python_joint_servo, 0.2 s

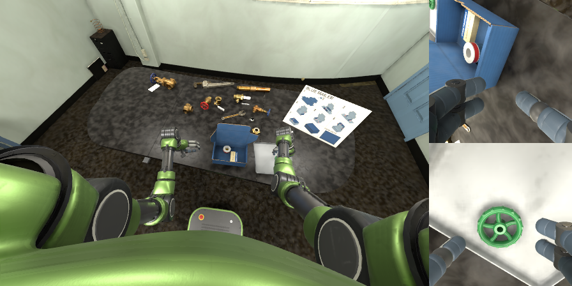R joints 11 24 56 -36 -99 -56, 558 -387 805, 6 -6 -100, 68 74 -1, 69, tips 0 -44 145, 12 43 147, -12 42 147. L joints 9 2 96 6 -96 -79, 512 180 877, 25 -68 -69, -24 65 -72, 30, tips 0 24 146, 12 -23 147, -12 -24 147. Torso joints 706. Base. Camera 100 8 1695, 50 6 -87, 13 -99 0
right.servo_j([0.193, 0.426, 0.976, -0.637, -1.720, -0.982])
right.gripper.move(0.069)
right.move_thumb(0.000, -0.044, 0.145)
right.move_index(0.012, 0.043, 0.147)
right.move_middle(-0.012, 0.042, 0.147)
left.servo_j([0.163, 0.038, 1.668, 0.104, -1.680, -1.371])
left.gripper.move(0.030)
left.move_thumb(0.000, 0.024, 0.146)
left.move_index(0.012, -0.023, 0.147)
left.move_middle(-0.012, -0.024, 0.147)
torso.move(0.706)
base.move(0.000, 0.000, 0.000)

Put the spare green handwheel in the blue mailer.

right.servo_j([0.198, 0.469, 0.823, -0.631, -1.627, -0.919])
right.gripper.move(0.070)
right.move_middle(-0.012, 0.043, 0.147)
